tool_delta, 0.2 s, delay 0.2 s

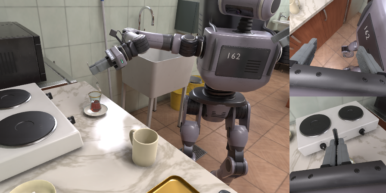R -177 297 761, -84 44 -32, -40 -8 91, 7. L 524 151 810, -73 67 14, 26 9 96, 94. Camera 503, 3 46 89, 100 -7 0

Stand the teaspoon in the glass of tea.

R503523513492505513493 L500500500
